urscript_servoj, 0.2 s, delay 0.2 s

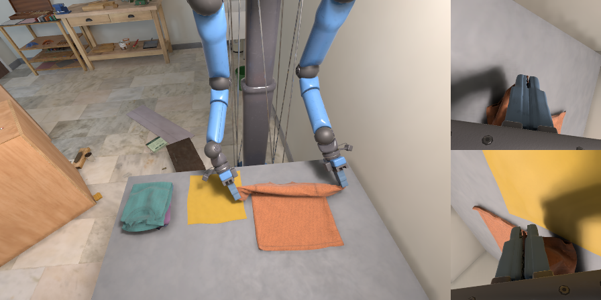R joints 12 -23 90 51 -40 -143, 389 -168 846, 64 37 -67, -73 0 -69, 7. L joints 3 -26 93 -36 -28 -59, 378 293 851, 66 31 -69, 72 0 69, 3. Torso joints 840. Base. Camera 849 -199 1643, -68 0 -73, 7 100 -6
servoj([0.2080, -0.4010, 1.5686, 0.8844, -0.6949, -2.4982]) # right
rq_move(237) # right
servoj([0.0538, -0.4562, 1.6282, -0.6320, -0.4818, -1.0355]) # left
rq_move(248) # left
set_torso([0.840])
set_base([0.000, 0.000, 0.0000])

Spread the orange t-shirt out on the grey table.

servoj([0.2116, -0.4023, 1.5669, 0.8948, -0.6947, -2.5093]) # right
rq_move(239) # right
servoj([0.0631, -0.4576, 1.6296, -0.6223, -0.4776, -1.0503]) # left
rq_move(242) # left
set_base([0.000, 0.000, 0.0003])
